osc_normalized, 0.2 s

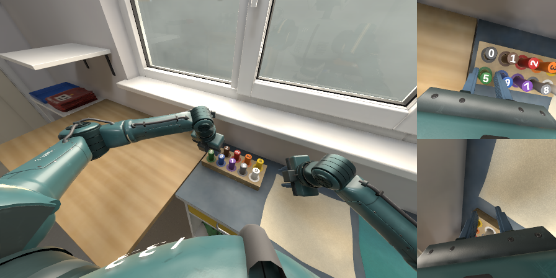R 470 -159 848, 48 15 -86, -82 -28 -50, 38. L 523 118 856, 32 -8 -94, -26 -97 0, 35. Base. Head 15 42. Camera 110 22 1301, 72 19 -67, 26 -97 0

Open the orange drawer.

[0.000, 0.000, 0.000, 0.000, 0.000, 0.000, 0.30, -0.032, 0.022, 0.183, 0.014, 0.001, -0.028, 0.37, 0.000, 0.000, 0.000, 0.000, 0.000]
